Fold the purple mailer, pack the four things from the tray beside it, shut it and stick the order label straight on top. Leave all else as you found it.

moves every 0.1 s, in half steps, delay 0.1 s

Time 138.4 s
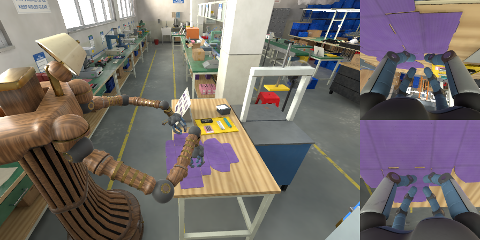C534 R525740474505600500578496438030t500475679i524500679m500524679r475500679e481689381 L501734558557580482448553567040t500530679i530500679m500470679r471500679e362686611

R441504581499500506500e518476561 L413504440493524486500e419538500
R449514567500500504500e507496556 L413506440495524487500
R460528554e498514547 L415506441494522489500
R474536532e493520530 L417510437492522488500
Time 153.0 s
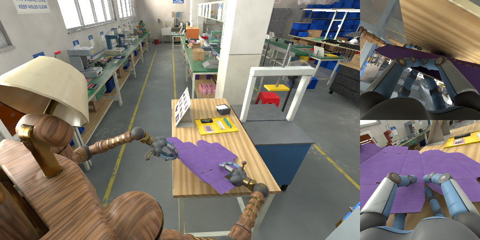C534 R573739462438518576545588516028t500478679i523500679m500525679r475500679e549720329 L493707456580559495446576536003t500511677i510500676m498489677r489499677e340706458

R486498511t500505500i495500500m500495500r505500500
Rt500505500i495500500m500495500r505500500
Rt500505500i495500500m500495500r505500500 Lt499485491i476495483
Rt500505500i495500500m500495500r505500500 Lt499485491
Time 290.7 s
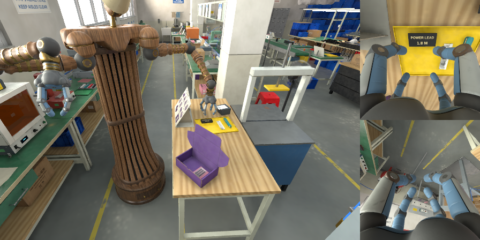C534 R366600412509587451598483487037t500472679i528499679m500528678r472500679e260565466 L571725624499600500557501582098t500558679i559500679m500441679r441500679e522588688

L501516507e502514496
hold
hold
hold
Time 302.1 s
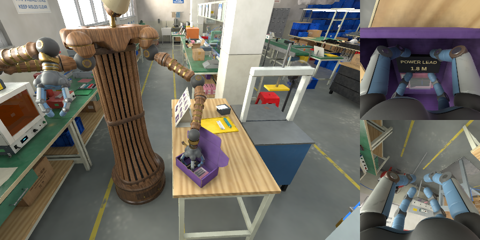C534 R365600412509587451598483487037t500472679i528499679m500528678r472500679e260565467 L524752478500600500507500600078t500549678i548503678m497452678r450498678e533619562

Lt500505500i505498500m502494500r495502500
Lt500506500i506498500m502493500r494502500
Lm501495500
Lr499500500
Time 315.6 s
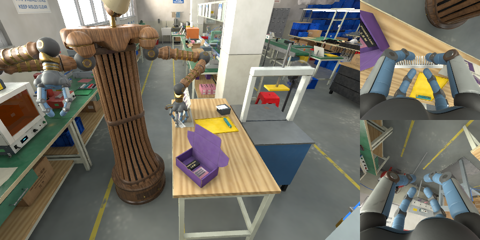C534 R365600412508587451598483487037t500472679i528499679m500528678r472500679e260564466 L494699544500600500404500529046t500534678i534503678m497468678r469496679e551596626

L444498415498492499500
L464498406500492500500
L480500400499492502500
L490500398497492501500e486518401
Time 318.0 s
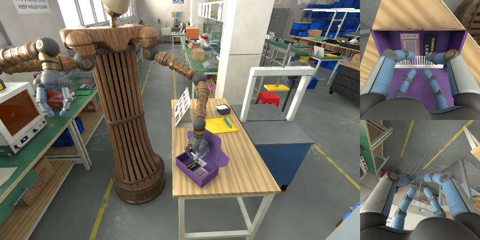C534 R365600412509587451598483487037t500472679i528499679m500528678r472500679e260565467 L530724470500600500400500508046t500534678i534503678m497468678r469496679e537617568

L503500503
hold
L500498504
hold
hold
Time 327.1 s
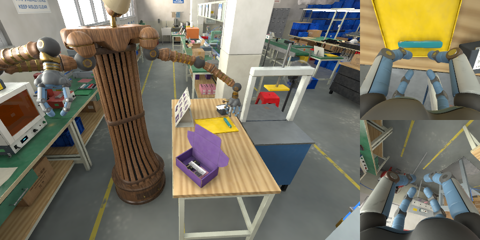C534 R366600412508587451598483487037t500472679i528499679m500528678r472500679e260565466 L630727624500600500418500557063t500541679i541500679m500459679r459500679e542607650

L477536498500498500500
L458576496500496500500
L460586497e484548491
L475572502e490544478
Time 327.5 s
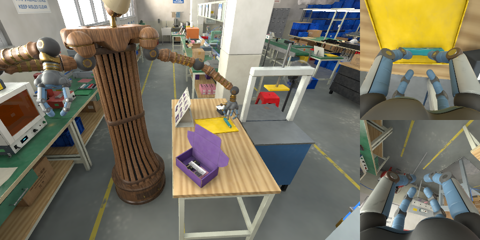C534 R366600412508587451598483487037t500472679i528499679m500528678r472500679e260565466 L624740624499600500417499556063t500541679i541500679m500459679r459500679e540614650

L487564500e494546464
L492554498
L496530498
L497508501501498498500
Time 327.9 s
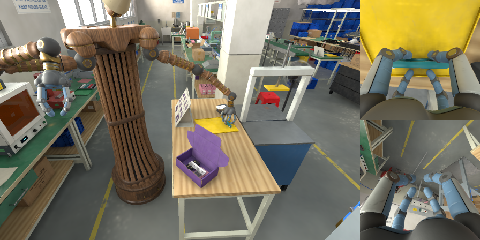C534 R366600412508587451598483487037t500472679i528499679m500528678r472500679e260565466 L622752624499600500417499556063t500541679i541500679m500459679r459500679e539623643

hold
Lt500496500i498500500m500503500r502500500
Lt500494500i495500500m500505500r505500500
L498496499t500494500
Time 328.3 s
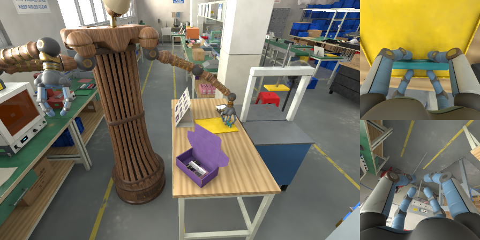C534 R366600413508587451598483487037t500472679i528499679m500528678r472500679e260565466 L622752624500600500417500555057t500538679i539500679m500462679r461500679e538623644

Lt500494500i495500500m500505500r505500500
Lt500494500i495500500m500505500r505500500
Lt500494500i495500500m500505500r505500500
Lt500494500i495500500m500505500r505500500
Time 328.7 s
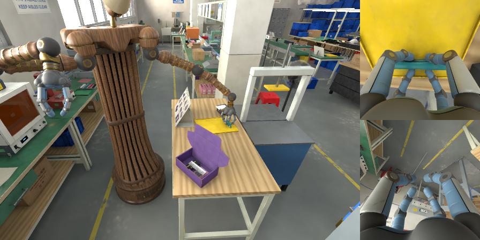C534 R366600412508587451598483487037t500472679i528499679m500528678r472500679e260565466 L623752624500600500417500555045t500531679i534500679m500467679r466500679e539622644

Lt500494500i495500500m500505500r505500500
Lt500500499i495500500m500505500r500500499
Lt500497498i499500499m500502499r502500499
Lt500492496i493500496m501508496r509501496
Lt500488495i487499494m501514493r516501494
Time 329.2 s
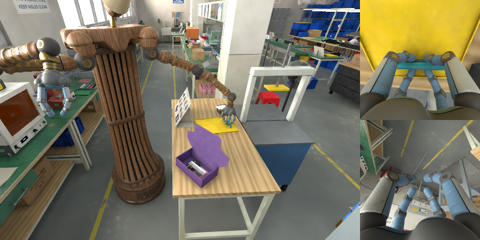C534 R366600412508587451598483487037t500472679i528499679m500528678r472500679e260565466 L623752624500600500417500555038t500528679i530501679m499470679r468499679e538622644

Lt500486494i483499492m501518491r519501491
Li485498493r518503492
hold
Li487497494r517505492
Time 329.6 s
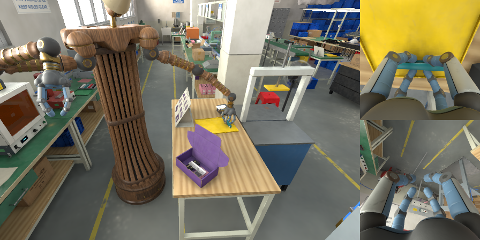C534 R366600412508587451598483487037t500472679i528499679m500528678r472500679e260565466 L623752624500600500417500555033t500525678i526502677m499472678r471497678e538623644

Li487496494
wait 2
Li487496494r517506492
hold
L497494501
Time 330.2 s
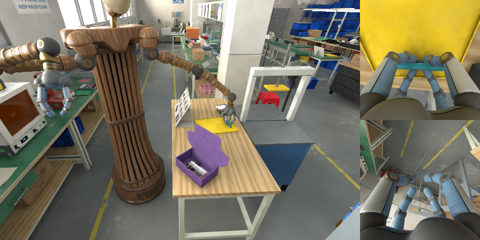C534 R366600412508587451598483487037t500472679i528499679m500528678r472500679e260565466 L623752624500600500417500555033t500525678i526501677m498472678r471498678e539623644

Li488495494m503517492r517507492
hold
hold
L497454501
L497410501
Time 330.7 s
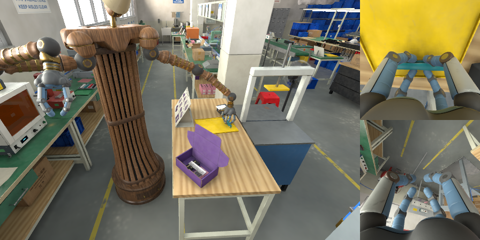C534 R366600412508587451598483487037t500472679i528499679m500528678r472500679e260565466 L623752624500600500417500555033t500525679i526501677m498472678r471498678e538622644

L500388504i488494494m504516492r518508491e506416558
L497392501e506420545
L497394501e503424537
L496396498e500430533
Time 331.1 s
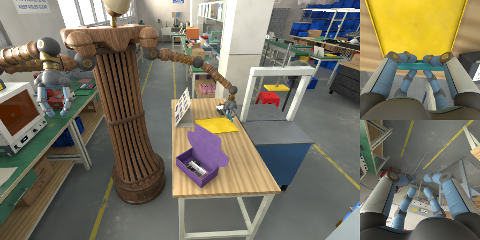C534 R365600413508587451598483487037t500472679i528499679m500528678r472500679e260565466 L623729624501600501417500555033t500525679i526501677m498472678r471498678e540602659

L493396497t499488494i488493494r517509492e499430530
L482400492e494432532
L460412477e489432534
L434430461e484434535
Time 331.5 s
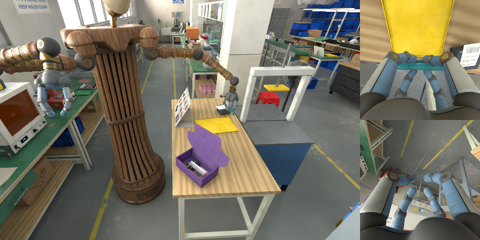C534 R366600412508587451598483487037t500472679i528499679m500528678r472500679e260565466 L620708623501600501417500555033t500525679i526501677m498472678r470499678e538586667

L415452450499496502500e485442528
L407470444499494502500e489454519
L406486441499494502500e493468510
L405496443499494502500t499488494i488492494m506516492r518510491e495474506
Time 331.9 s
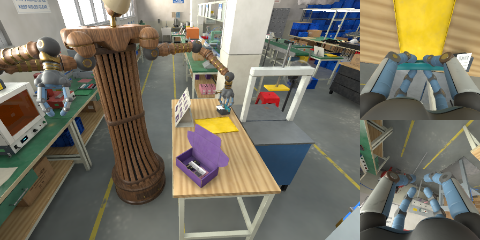C534 R365600412508587451598483487037t500472679i528499679m500528678r472500679e260564466 L602699612501600501415500553033t500525679i526501677m498472678r470499678e535575672

L403500442499492502500e497478503
L406496441497492501500e503482495
L404496440499494502500e503486495
L405496443499494502500t499488494e508490488
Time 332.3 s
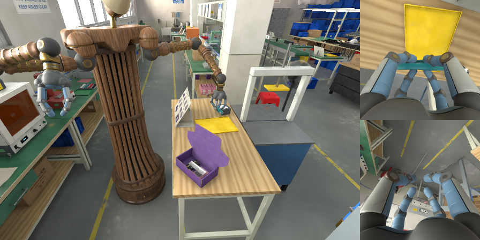C534 R366600412508587451598483487037t500472679i528499679m500528678r472500679e260565466 L582699599501600500412501548033t500525679i526501677m498472678r470499678e535570672

L403498442499492502500t499488494e509496484
L406496441499492502500t499488494e512498484
L405500443499494502500t499488494m507516492e515508476
L406498441499494502500t499488494e518508475
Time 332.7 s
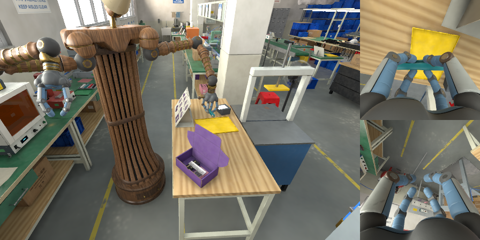C534 R366600412508587451598483487037t500472679i528499679m500528678r472500679e260564466 L561698587501600500410500543033t500525679i526501677m498472678r470499678e537569669

L405500443499494502500t499488494e520520467
L407496444499494502500t499488494e521516464
L405500443499492502500t498488494i489491494e523526460
L405496443500492500500t498488494e525530456
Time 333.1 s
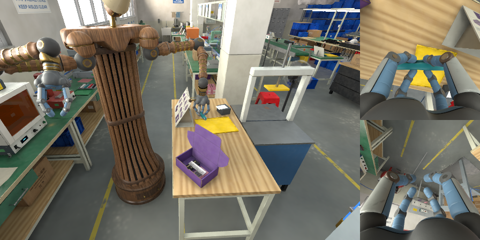C534 R365600412508587451598483487037t500472679i528499679m500528678r472500679e260565466 L541699574500600500408500538033t500525679i526501677m498472678r470499678e541574661

L405498443499494502500t498488494e527536446
L405498443499494502500t498488494e525542441
L405498443499492502500t498488494i489491495m508517492e524548434
L407498444500492500500t498488494e524548423
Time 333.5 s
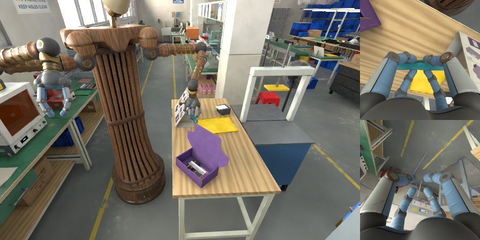C534 R365600412508587451598483487037t500472679i528499679m500528678r472500679e260564466 L520699562500600500406500533033t500525679i526500677m498472678r470499678e546582649

L407500444500494500500t498488494e522552418
L408498442499494502500t498488494e518554414
L409498438497492501500t498488494e513556405
L416498435498492499500t498488494m508517491e509556394
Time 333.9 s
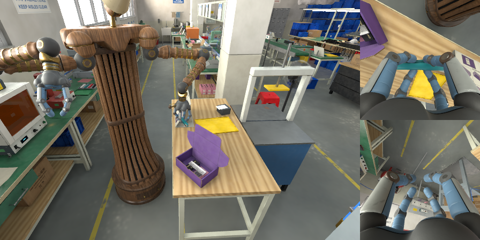C534 R365600412508587451598483487037t500472679i528499679m500528678r472500679e260565466 L500699549500600500404500528033t500525679i527500678m498472678r471499678e550594630

L431498420500494500500t498488494e504552385
L450498409499494502500t498488494e497540382
L471498401499492502500t498488494
L486498397497492501500t498488494
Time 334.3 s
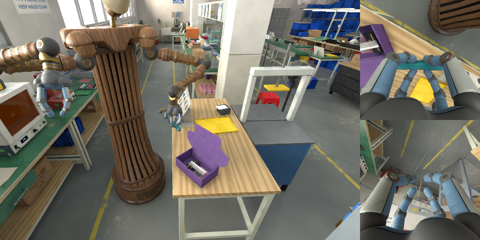C534 R365600412508587451598483487037t500472679i528499679m500528678r472500679e260565466 L486699530500600500403500522033t500525679i527500678m498472678r471499678e550603605

L494498394498492499500t498488494
L500498394498494499500t498488494e482512401
L518498398497494501500t498488494m509517491e484502420
L539498406497492501500t498488494e486498439
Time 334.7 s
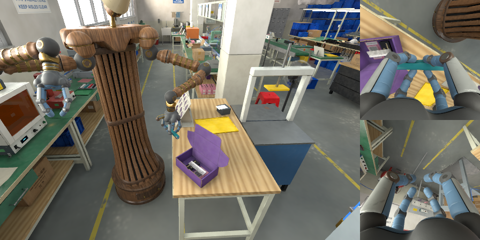C534 R365600412508587451598483487037t500472679i528499679m500528678r472500679e260565467 L485699507500600501401500517033t500525679i527500678m498472678r471499678e546606586

L565498422498492499500t498488494e492494461
L585498436498492499500t498488494e497492479
L594500444496494500500t498488494i488491494e497496488
L596508450496494500500t498488494e496498485
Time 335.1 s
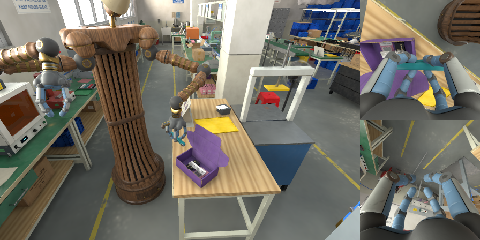C534 R365600412509587451598483487037t500472679i528499679m500528678r472500679e260565467 L499699489499600501401499511033t500525679i527501678m498472678r471499678e545605580

L592526454498494499500t498488494
L584544457t498489494
L573564461t498489494
L566576467t498488494e477536465
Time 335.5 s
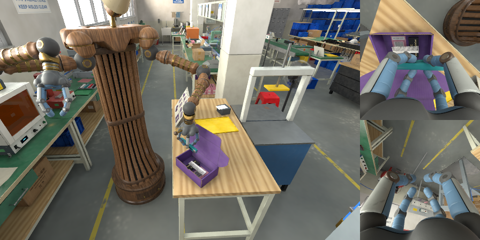C534 R365600412509587451598483487037t500472679i528499679m500528678r472500679e260565467 L518706478499600501400499507033t500525678i527501678m498472678r471499678e542609575

L560584470t498488494e473538459
L556578473t498488494e471538462
L534548487t498488494m509517491
L512514499t498488494
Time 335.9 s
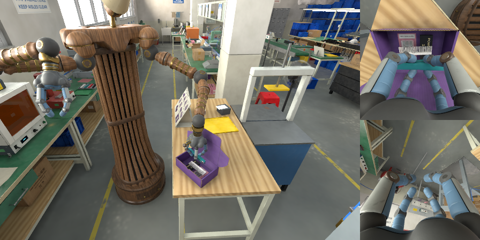C534 R365600412509587451598483487037t500472679i528499679m500528678r472500679e260565467 L531724470499600501400498507033t500525678i527501678m498472678r471499678e537616568

Lt498488494
Lt498488494
Lt498489494
Lt498489494m510517491
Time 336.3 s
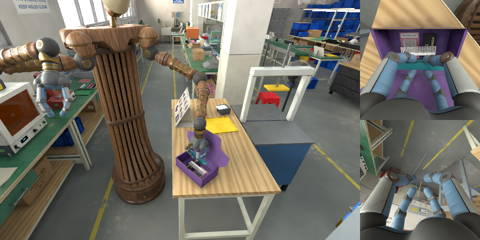C534 R365600412509587451598483487037t500472679i528499679m500528678r472500679e260565467 L531724471499600500400499508033t500525678i527501678m498472678r471499678e537616568

L501500503t498488494
L503502503t498488495
Lt498489495
Lt498488494
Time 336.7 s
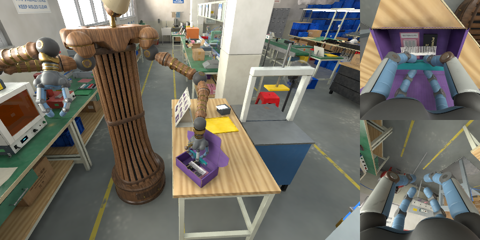C534 R365600412509587451598483487037t500472679i528499679m500528678r472500679e260565467 L531725470499600500400499508033t500525679i527501678m499472678r471499678e537616569

Lt498488494
Lt498488494
L501514503t498488494
L501548503501498498500t498488494
L498574504t498488494
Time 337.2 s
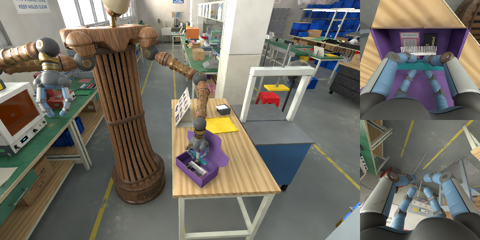C534 R365600412509587451598483487037t500472679i528499679m500528678r472500679e260565467 L532727470500600500400500507033t500525679i527501678m499472678r471499678e535619567

L497578503t498488494e470540479
L498564504t498488494e474532479
L500546504t498488494e479524484
L500528504t499494497i493496497m504510496r510504496
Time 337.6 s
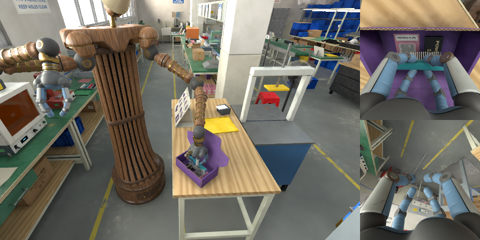C534 R365600412509587451598483487037t500472679i528499679m500528678r472500679e260565467 L531743471500600501400500507033t500525679i527501678m499472678r471499678e530627564

L501510503t500499500i499500500m501501500r501501500
Lt500501500i501500500m500499500r499500500
Lt500502500i502499500m501498500r499501500
Lt500502499i502499499m501498499r499501499
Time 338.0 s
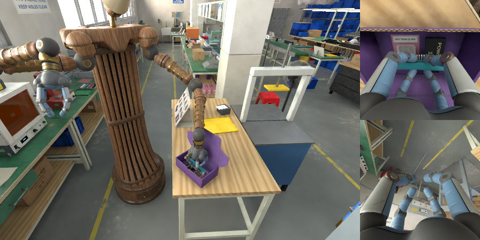C534 R365600412509587451598483487037t500472679i528499679m500528678r472500679e260565467 L531746471500600500400500507037t500527679i528502678m498471679r469497679e530627564

Lt500502500i503499500m501498500r498501500
Lt500510500i510498501m501491500r492502500
Lt500511500i511498501m502490500r488503500
Lt500508500i507499501m501493500r492502500
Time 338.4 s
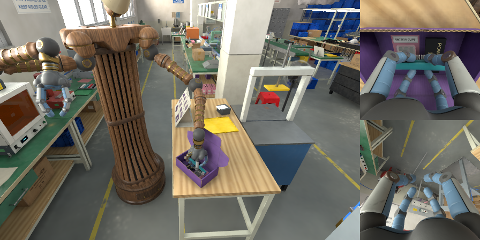C534 R365600412509587451598483487037t500472679i528499679m500528678r472500679e260565467 L531746470500600500400500507049t500534679i534500678m499465678r464499679e530627564

Lm501498500r498501500
Lr503500500
Lm500500501
hold
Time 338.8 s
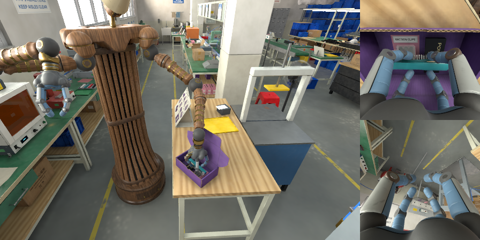C534 R365600412509587451598483487037t500472679i528499679m500528678r472500679e260565467 L531746471500600500400500507059t500539679i539500679m500461678r460500679e530627564

hold
L501488503
L501464503
L499440502
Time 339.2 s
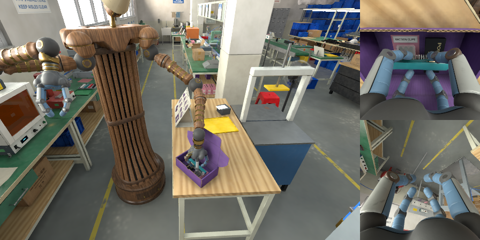C534 R365600412509587451598483487037t500472679i528499679m500528678r472500679e260565467 L531744471500600500400500507059t500539679i539500679m500461679r461500679e531626565

L496428500e520466505
L493426497e518462499
L492424494e515462496
L494438495e511470496
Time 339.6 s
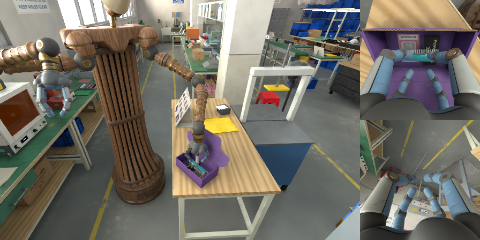C534 R365600412509587451598483487037t500472679i528499679m500528678r472500679e260565467 L530729470501600500400501507059t500539679i539500679m500461679r461500679e536618567

L496470500e503484495
hold
L501500503
hold
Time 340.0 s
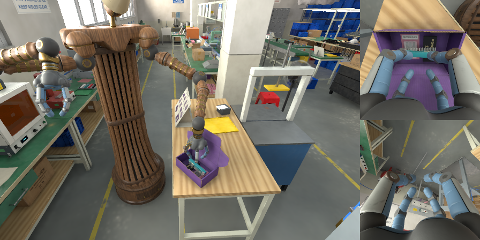C534 R365600412509587451598483487037t500472679i528499679m500528678r472500679e260565467 L529723469500600500400500507059t500539679i539500679m500461679r461500679e537615567

R505500503501496498500 L490482493t500495500i495500500m500506500r504500500
R516504499500490496500 L470448475t500489500i489500500m500511500r510500500
R524508496500486496500 L454424461t500498499i497500499m500504498r503500499e495466463
R527512495501484494500 L448418456t500494498i490500497m500510496r510500497e492460459
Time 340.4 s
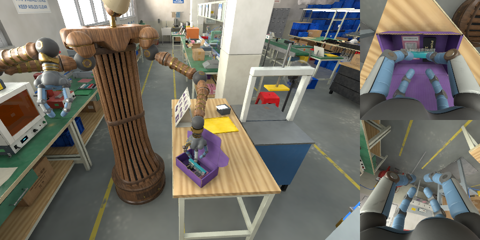C534 R368601411512587452598481492037t500472679i528499679m500528678r472500679e260568466 L525716465500600500400500507045t500532679i533500679m500467679r467500679e537611563

R527512495502484492500 L456422462499504502500t500496500i496500500m500504500r503500500e493464464
R527510495501484494500 L474432475497512503500t500497501i497500501m500502501e498470479
R529508498501482494500 L491446487495522506500t500501501i502500501m500498501r498500501e504478495
R529508498501482494500 L505462498492530507500t500496498i493500497m500507497r507500497
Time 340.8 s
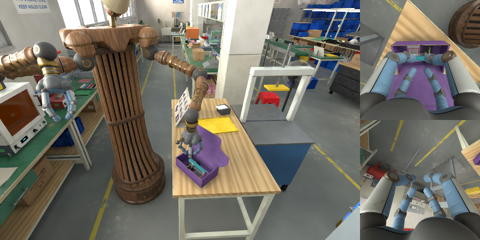C534 R374604409522587455597477504037t500472679i528499679m500528678r472500679e261574464 L517700457499600498401499513038t500529679i528500679m500472678r471500678e537604559

R528508496501484494500 L511472505492534507500t500498500i499500500m500501500r501500500
R528510496501484494500 L515474507492536507500t500498499i497500499m500502499r502500499
R527512495501484494500 L515474505490536507500t500495498i492500497m500507497r507500497
R527512495502484492500 L515476505490536508500t500501500i501500500m500499501r499500501
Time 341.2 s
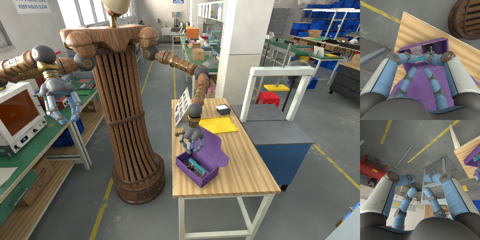C534 R380607408532586460595473516037t500472679i528499679m500528678r472500679e263580462 L519694457493600494408496538032t500527678i525500677m500475677r474500677e540603564

R527510495502484492500 L517474506490534507500t500497499i497500499m500503499r503500499e508496517
R527510495501484494500 L516474508490534507500t500503502i506500503m500495503r496500503e508490512
R527510495501484494500 L518474508489534506500r497500502
R528510496501484494500 L518474508487534505500
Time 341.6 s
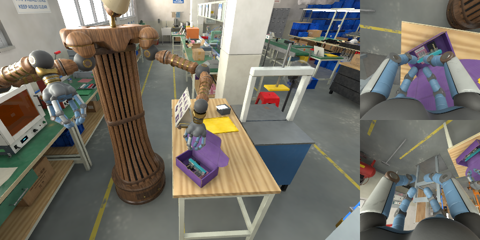C534 R386610405540585465591468527037t500472679i528499679m500528678r472500679e265587461 L522688458485598489422495562031t500526678i525500678m500475678r475500678e542602570

R528510496501484494500 L516474508485536504500
R528510496501484494500e514522489 L517474506486536502500
R528510493501484494500 L517476506488534503500
R528510493501484494500 L515474507487534505500
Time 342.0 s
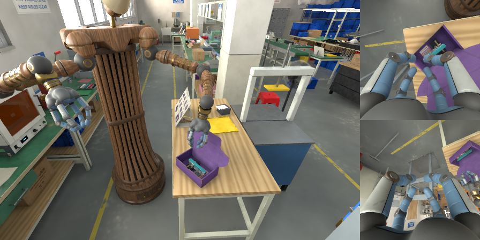C534 R393612404548583471585463538037t500472679i528499679m500528678r472500679e268591459 L526683458479596484441501581035t500527679i527500679m500473679r473500679e544602575

R528512496502484492500 L515476507485534504500
R528510496501484494500 L517474506484534501500e503500508
R527510495501484494500 L518474508484532501500e504498506
R529510494501484494500 L516472508482532501500
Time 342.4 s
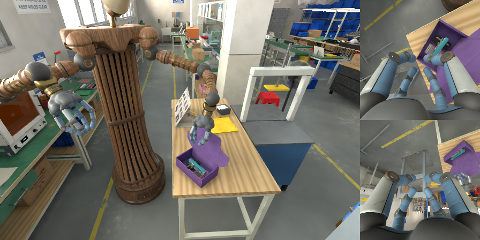C534 R399615402555581479578459548037t500472679i528499679m500528678r472500679e272597456 L529677459472594479464510593035t500527679i527500679m500473679r473500679e545603579

R529510494501484494500 L516474508482532501500
R528510496501484494500 L516474508482532501500
R528512493501484494500 L515476505482534501500
R528512493502484492500 L515476507482534501500
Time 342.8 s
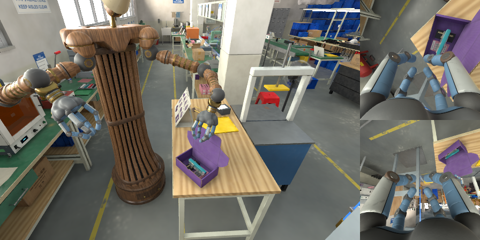C534 R406618400561578487569455556037t500472679i528499679m500528678r472500679e277602454 L533672459466591475487522597035t500527679i527500679m500473679r473500679e546605582

R528510493502484492500 L517474506480532500500e500502500
R529510494501484494500 L516474508480530500500
R529510494501484494500e530510483 L516474508479530497500
R528512496501484494500e532512484 L515476507478530496500
